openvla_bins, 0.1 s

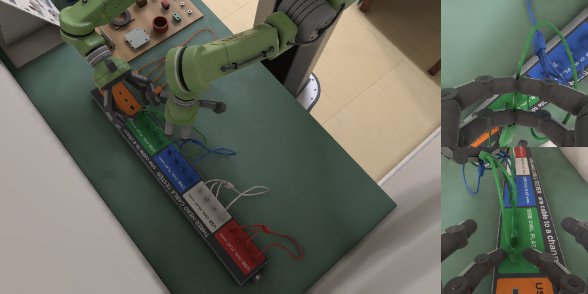R -206 -87 999, 55 81 20, -77 58 -26, 88, tips 19 -46 146, 18 57 147, -18 17 147, -18 -17 146. L -99 -56 943, -17 33 93, -15 92 -36, 0, tips 18 8 131, 18 -5 131, -18 -6 131, -18 7 131. Base. Camera 980, 6 -36 -93

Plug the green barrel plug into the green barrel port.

128 127 128 128 128 128 177 128 128 128 128 128 128 128 128 128 128 128 128 128 128 128 128 128 128 0 128 128 128 128 128 128 128 128 128 128 128 128 128 128 128
